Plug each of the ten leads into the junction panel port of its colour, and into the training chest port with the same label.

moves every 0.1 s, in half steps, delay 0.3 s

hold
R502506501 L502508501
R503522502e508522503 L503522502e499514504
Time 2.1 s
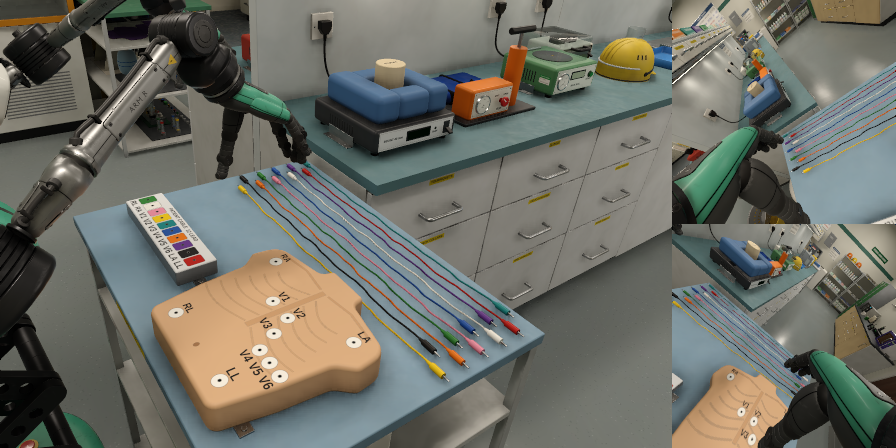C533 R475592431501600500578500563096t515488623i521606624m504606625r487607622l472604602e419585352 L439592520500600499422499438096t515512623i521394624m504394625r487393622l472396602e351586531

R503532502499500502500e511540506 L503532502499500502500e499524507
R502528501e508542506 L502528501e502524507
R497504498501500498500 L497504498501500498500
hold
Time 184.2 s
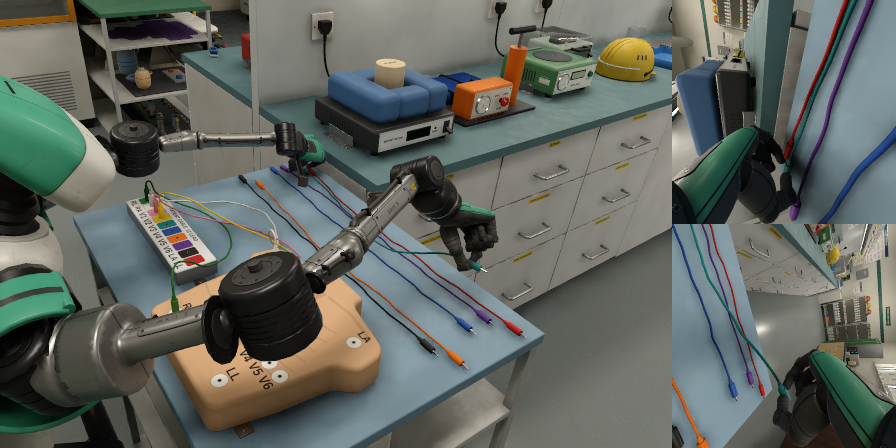C533 R565641436539584463558509581002t517535606i518558607m506545562r490543556l478542551e486603365 L485672582466573560413500451005t518468606i518439608m506457574r490460566l478460559e401628513

L500488500
L496478505
L495468506
L495466506
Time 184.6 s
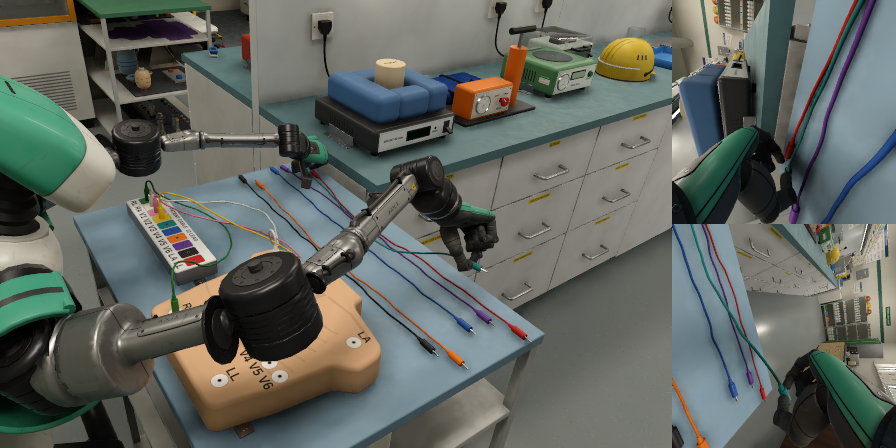C533 R565641436539584463558509581002t517535606i518558607m506545562r490543556l478542551e486603365 L486670580466573560413500451006t518468606i518438608m506457574r490460566l478460559e402627512

L495470506
L496482505
hold
hold
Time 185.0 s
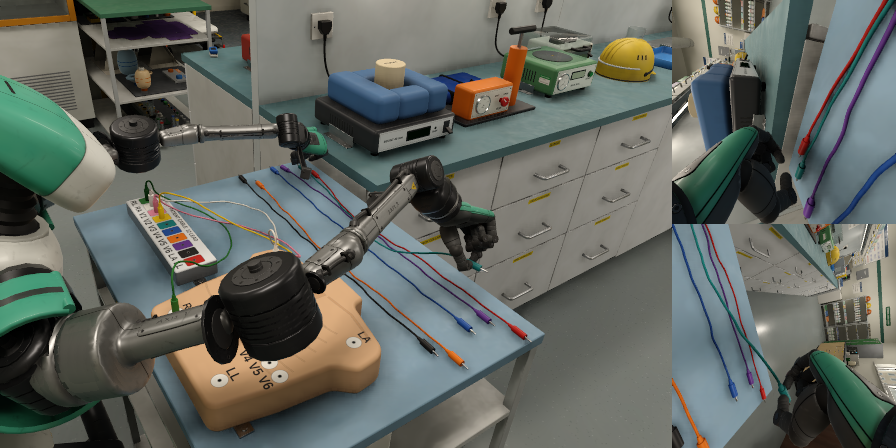C533 R565641436539584463558509581002t517535606i518558607m506545562r490543556l478542551e486603365 L486665581467573560413500451006t518468606i518438608m506457574r490460566l478460559e401625512

hold
L495518506500494500500
L492536511500488500500
L493540510500490500500
L495532506500494500500
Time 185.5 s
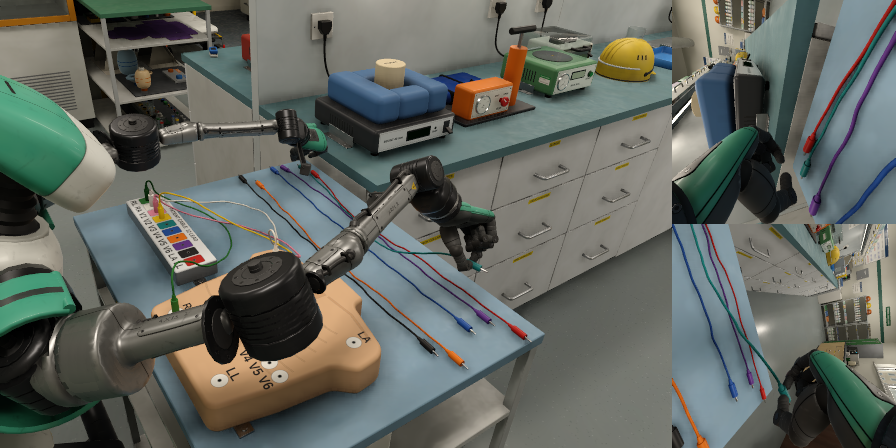C533 R565641436539584463558509581002t517535606i518558607m506545562r490543556l478542551e486603365 L485664582466573559413500451006t518468606i518438608m506457574r490460566l478460559e402625511

L496526502
L498520499
L500512500
hold
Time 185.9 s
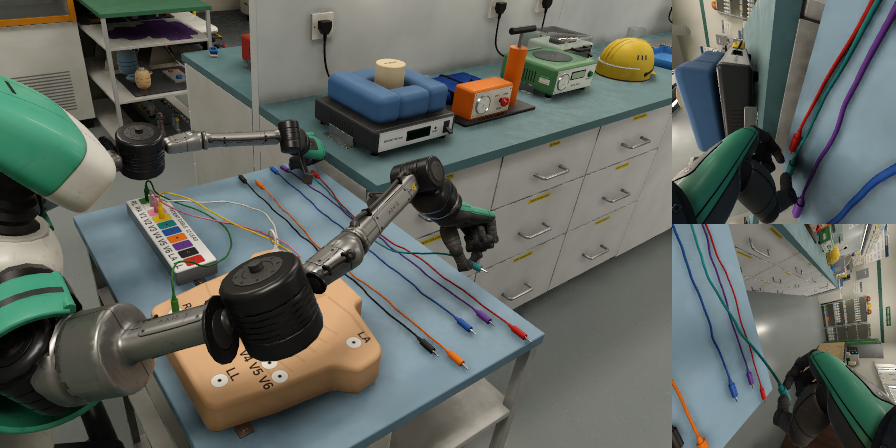C533 R565641436539584463558509581002t517535606i518558607m506545562r490543556l478542551e486603365 L484672584462573557416500445006t518468606i518438608m506457574r490460566l478460559e404629509

Li500501500
L500504500500500500500t500497500i500503500
Lt500495500i500505500
Li501505500
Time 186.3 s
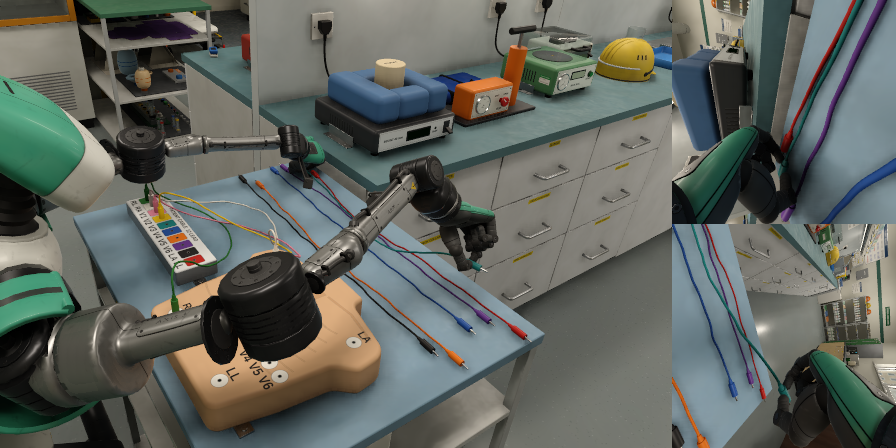C533 R565641435539584463558509581002t517535606i518558607m506545562r490543556l478542551e486603365 L484674584462573557417500445006t517468606i518438608m506457574r490460566l478460559e404629509

Li501505500
Lt501501499i501503499
Lt501496497i501507496m500500498r500500498l501500499
Lt502490494i502512493m501500497r500500497l501500497
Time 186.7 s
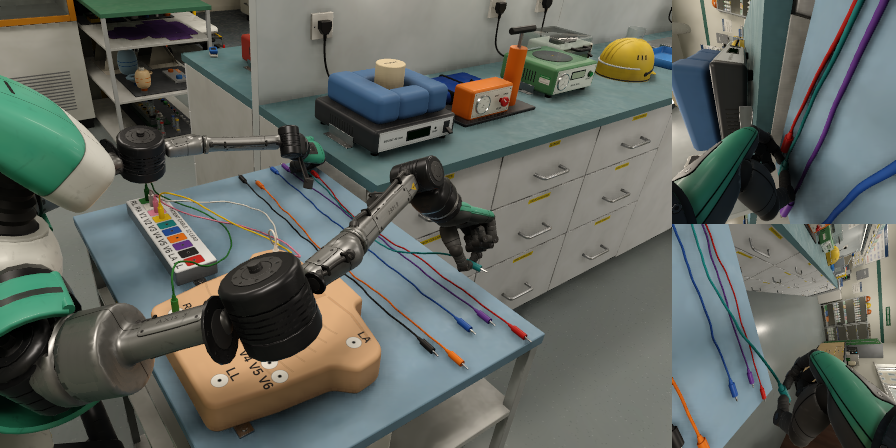C533 R565641436539584463558509581002t517535606i518558607m506545562r490543556l478542551e486603365 L484673584462573557417500445001t517464606i518440608m506457574r490460566l478460559e404629509

Lt501488494i502512494m501500497r500500497
Lm500500497r500500497l500500498
Lt502488494m500500497r500500497l500500498
Li503513493m500500497r500500497l500499498
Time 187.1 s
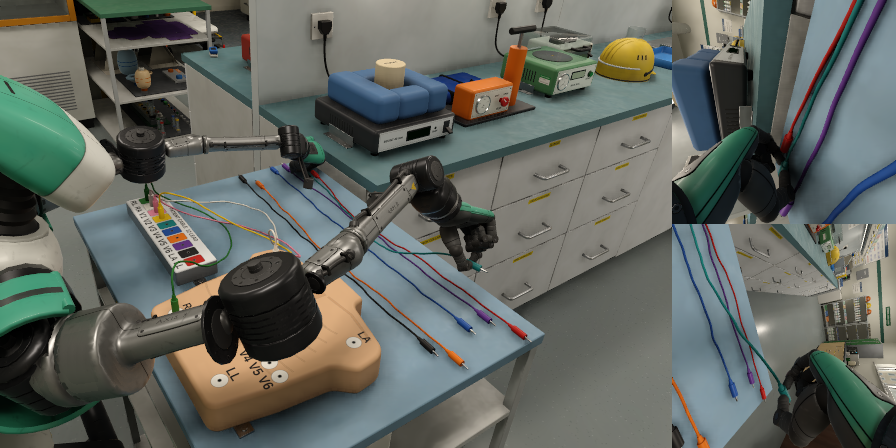C533 R565641436539584463558509581002t517535606i518558607m506545562r490543556l478542551e486603365 L484674584462573557417500445000t517465605i518442607m506457572r490460564l479460558e404629509

Lm500500497r500500497l501499498
hold
R499498502 L498500499m500500497r500499497l500499498
R498490503502500501500 L500482493498500499500
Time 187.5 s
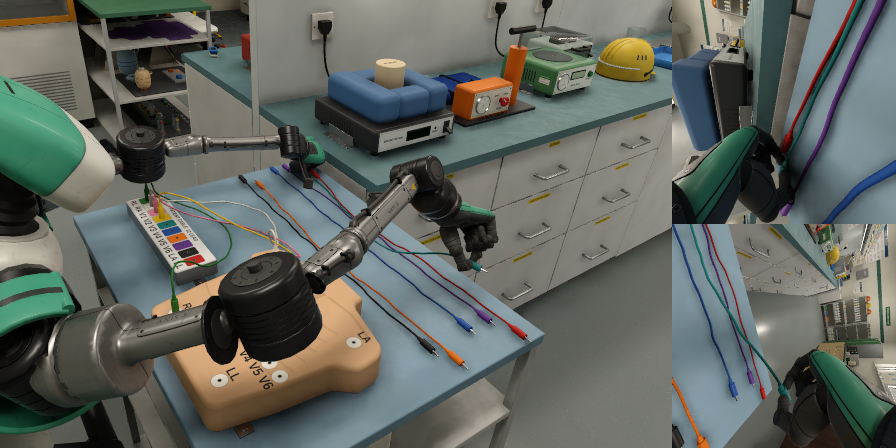C533 R565641436539584463558509581002t517535606i518558607m506545562r490543556l478542551e486603365 L484674584462573557417500445000t517464606i518442608m507457567r490460560l479459554e404629509

R495480504 L502458487
R491476499503500502500 L499438482496502499500t501491495i502509495m500499498r499499499l500499498
R486478495502500504500 L490434476494502498500t500494497i501506497r499499499
R477480491504502505500 L479434467494502498500l500500499e460454528
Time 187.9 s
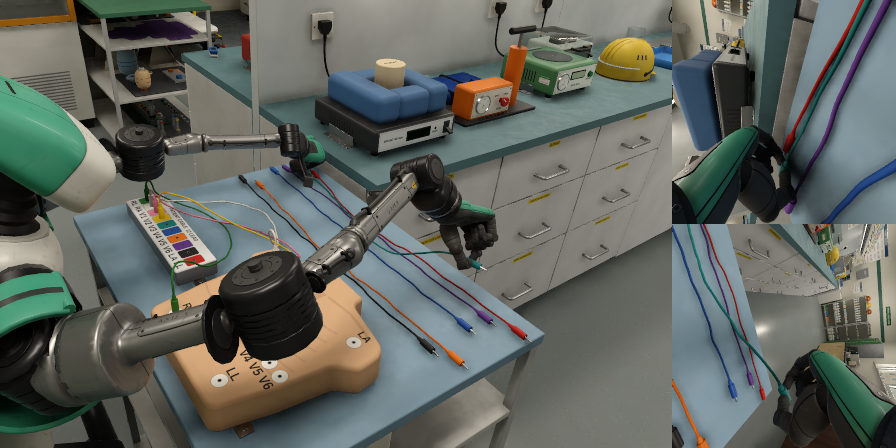C533 R565640436539585463558509581002t517535606i518558607m506545562r490543556l478542551e485603365 L484671583463574556417500445000t518465606i518442608m507457565r490459557l479459552e404629510

R469480488505502506500 L471432462491502499500i501507497m500499499r500499499
R464480481506502505500 L461430454490502497500t501492496i502508496
R461484479505500506500 L455430450490502497500t501491495i502509495
R459482478505500506500 L453430449490502497500t501490495i501511494r500499500
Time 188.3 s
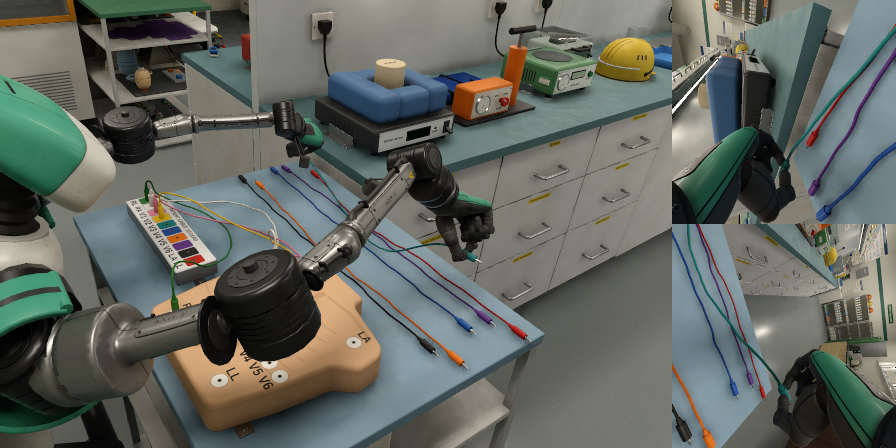C533 R561635435536587465558509581002t517535606i518558607m506545562r490543556l478542551e485601363 L482657577465576554416499446001t518465606i518442608m507456563r490458556l478458551e398621514

R456482475507502508500t500506497 L452430447488502499500t501488494i501512493
R453482473507502508500t500507497i501494497e489496455 L449436445487502498500t502487493i503513492
R448484469507502510500e485494452 L442442443485504497500
R442482465509502511500t501508496i501493496 L436450441482504497500
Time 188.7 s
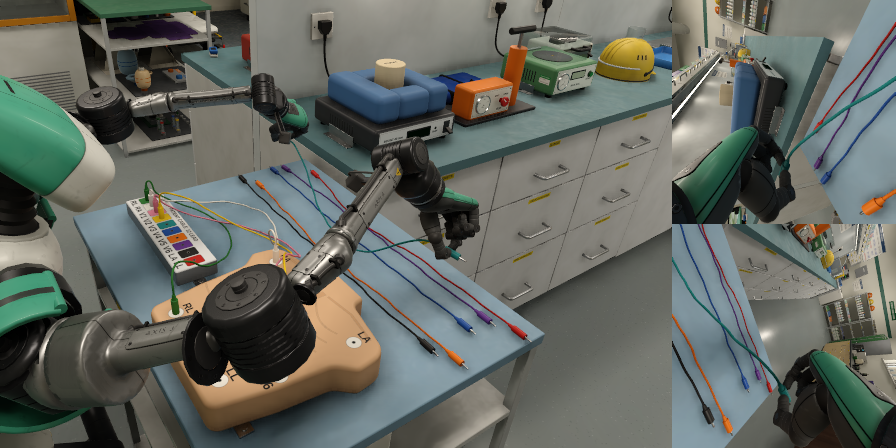C533 R551631430531590470558507581002t517535606i518558607m506545562r490543556l478542551e483600352 L471641565468581549414497449001t518465606i518442608m507455562r490457556l478458551e382612521

R440482461511504513500t502509495i502491495 L435456440481504496500t501487492e440486511
R436484458511504513500t502511495 L433464439481506496500e440492511
R435484457511502515500t502512494i502489494 L432470438479506495500e439498510
R430482456511502515500t502513493i502488493 L427476437478506496500e438500507
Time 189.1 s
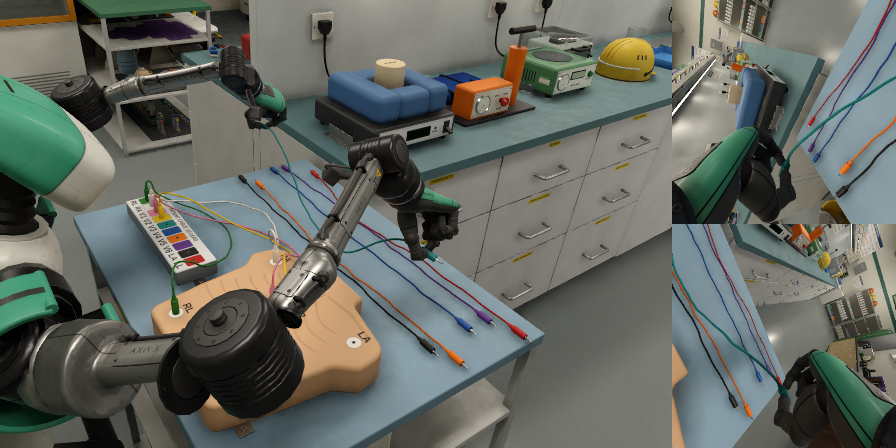C533 R541628424526593475559506581001t516535606i518558608m506545562r490544556l478542551e481600343 L460631553471586541413494451001t518465607i518442608m507455562r490457556l478458551e372609524

R430484454512502514500e485538447 L427482437476506495500
R430484454514502515500e487546451 L427482437476506495500
R431484452513504517500 L427482437476506495500
R431490452514504518500 L428488435473508493500
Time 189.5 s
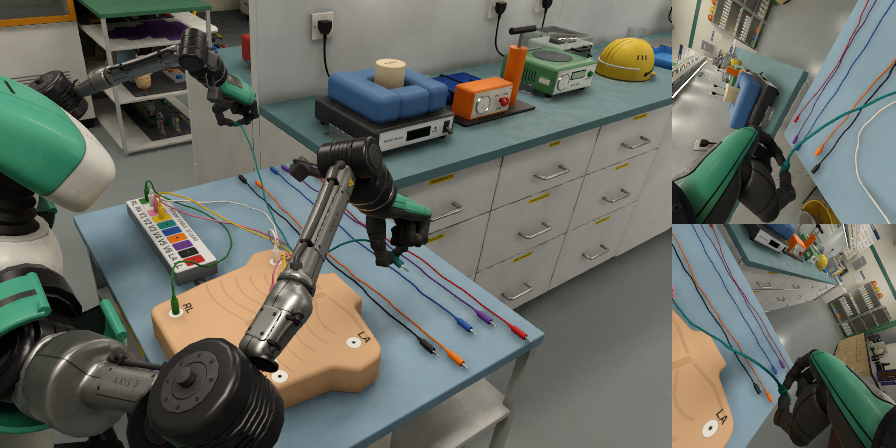C533 R526625415516597483560504580001t516535606i518558608m506545562r490544556l478542551e477604331 L445625539477593530410491457001t518465606i518442608m507455562r490457556l478458551e358608526

R430494456516504519500 L433494436470508493500
R440500464516504522500 L445498443468508494500
R451508472518504523500 L458504449466510492500
R461516479520504524500 L470510456466510492500
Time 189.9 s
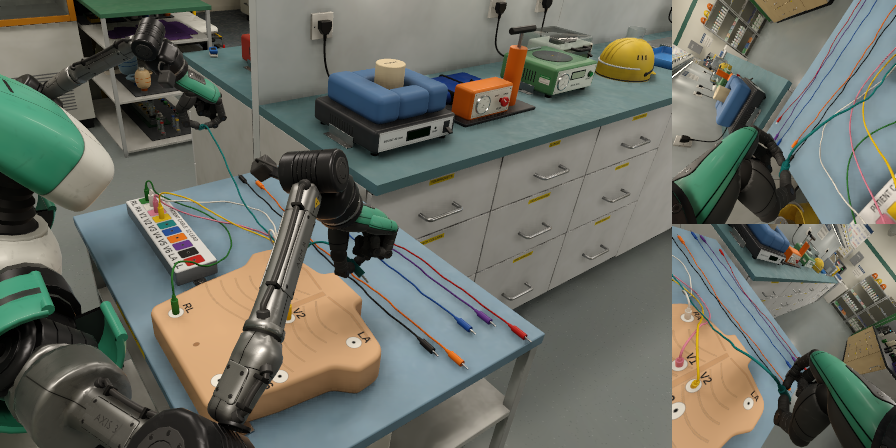C533 R510622405505600494562502579001t516535606i518558608m506545562r490544556l478542551e472613320 L430622525484598514408490463001t518465606i518442608m507455562r490457556l478458551e344611526

R469520485521504523500 L478514462467510491500
R477524491519504521500t502509495i502491495 L488518466467510491500
R482528494519504521500t501506498i501494497 L494518471467510491500
R487530498519504521500 L500522473467510491500t500491495i502509495
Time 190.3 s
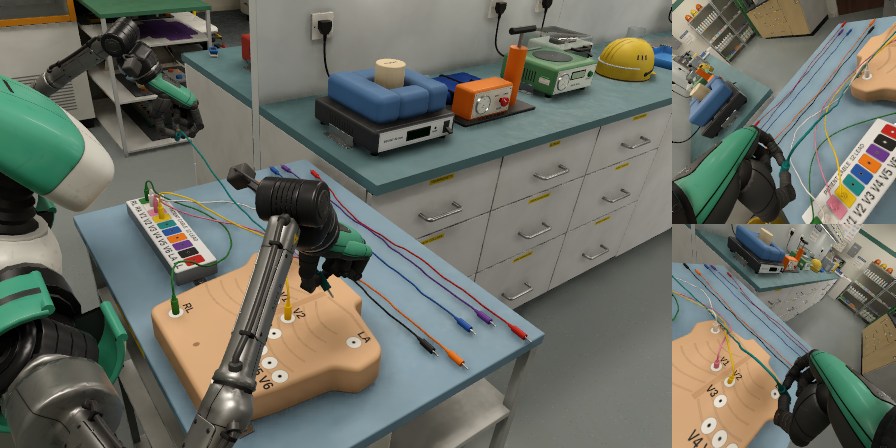C533 R499625400487599510564501577001t516535606i518558608m506545562r490544556l478542551e465623309 L422624512490599489404488474001t518465606i518442608m507455562r490457556l478458551e332617525

R490532500519504521500 L503524475467510491500t500489494i502510494
R489532502519504521500t501506497 L502524477469510492500t500493496i501507496
R487532501519504521500 L502524477469510492500t500494497i501506496
R487530501520504520500 L499524474470510490500
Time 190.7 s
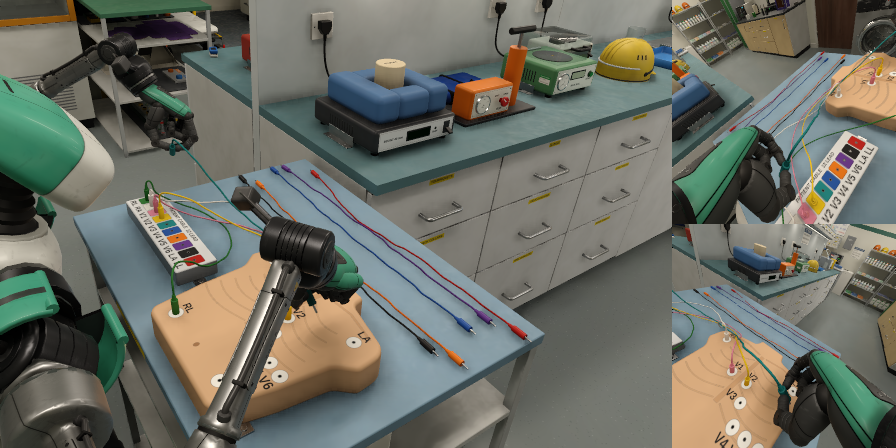C533 R495632400472593525567500575001t517535607i518558608m506545562r490544556l478542551e459630305 L421629505495594466402489484001t518465606i519442608m507455562r490457556l478458551e326622523

R488532503520504520500 L494524474470508490500
R484530508519504521500 L481522471470508490500
R479528515517504520500 L471524469470508490500
R475526521515504516500 L467540474475508494500
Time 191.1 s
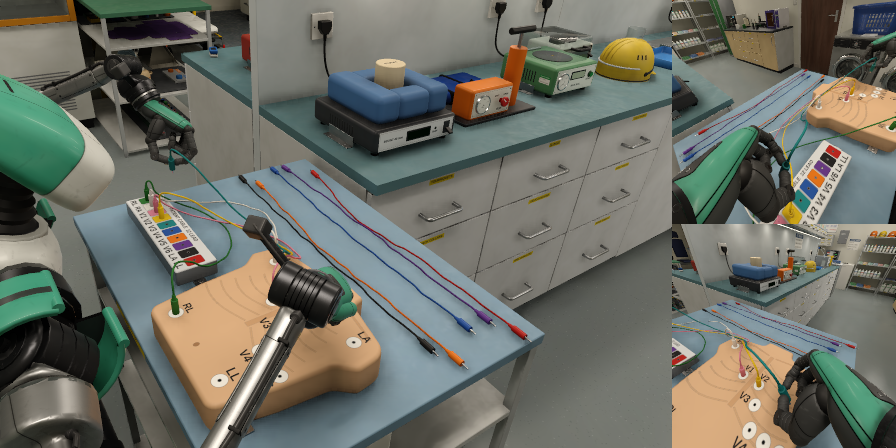C533 R492638401461584537569499573001t517535607i518558608m506545562r490544556l478542551e454635302 L421633500498586449401493492001t517465606i519442608m507455562r490457556l478458551e322624522

R472528524513504512500 L473560483479506495500t501493497i501508496e459518475
R475526524509502509500 L488570493486504495500t501494497i501506496e473516483
R478522523505502506500 L499568502490504497500t500494497e489510492
R478520523504502505500 L508558506494502498500t500493496i501507496
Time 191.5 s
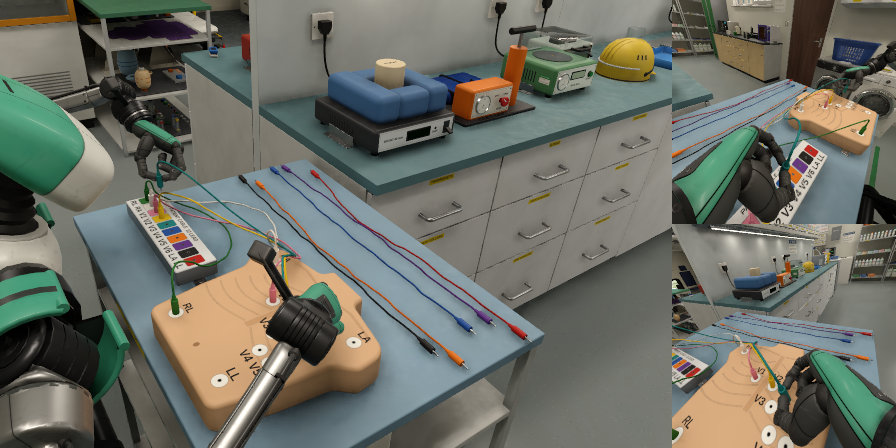C533 R487644405452573548571500571001t517535607i518558608m506545562r490544556l478542551e448638299 L416640493499574432400497499001t517465606i519442608m507455562r490457556l478458551e313628517

R479518522 L510548507496500499500t501491495i501509495
R485508514502500501500 L506526505t501490495i502510495
R494502505 L500508503500500500500t501488494i502511494
Lt501487493i502512493
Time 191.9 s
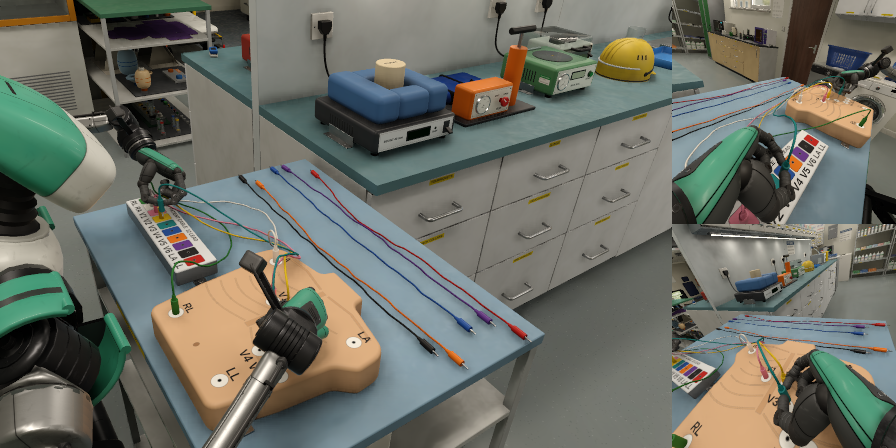C533 R482649411449569552572500570001t517535607i518558608m506545562r490544556l478542551e446640299 L416654493499568427400500501001t518465606i518442608m507455562r490457556l478458551e310630515

Lt502486493i503513492
hold
L499502502t502486492
R501502498504500501500 L499504504497500498500
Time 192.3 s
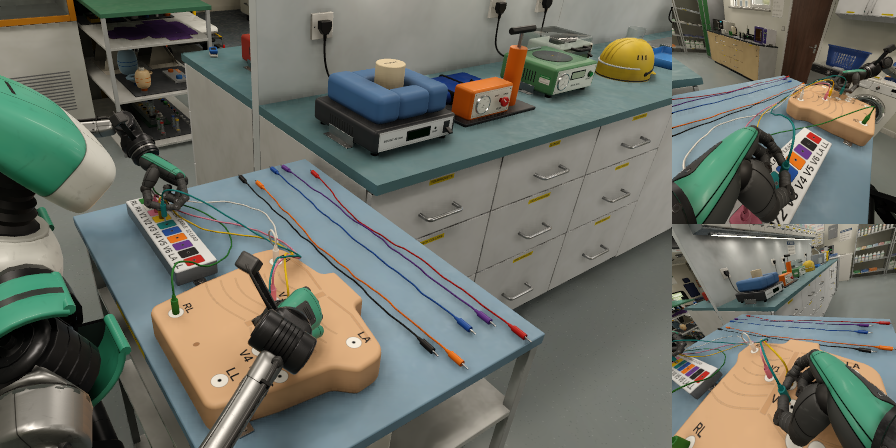C533 R481649412449568552572500570001t517535607i518558608m506545562r490544556l478542551e446639299 L416655494499568427400500501001t517465606i518442608m507455562r490457556l478458551e310630515

R502504497507500500500 L500506507495500496500
R502508497 L501508506495500496500
R501508498504500501500 L499510504497500498500
R500506500 L499508502
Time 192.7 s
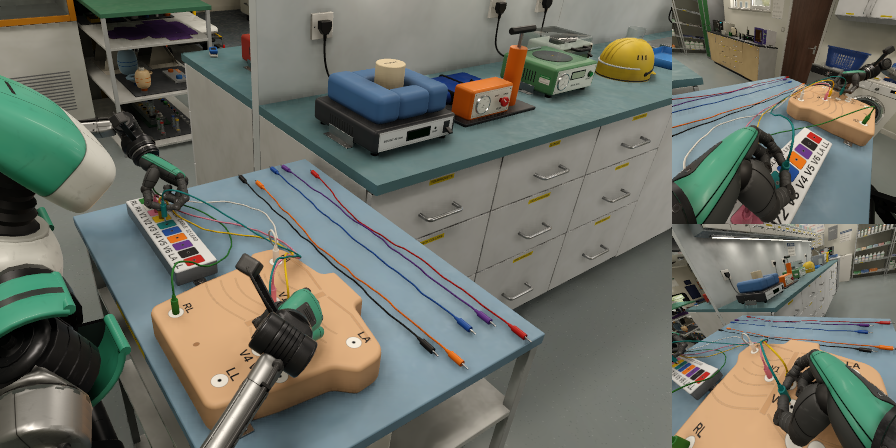C533 R481650411448567554572499570001t517535607i518558608m506545562r490544556l478542551e446640298 L416656494500567426400501501001t518465607i518442608m507455562r490457556l478458551e310630515

hold
hold
hold
hold
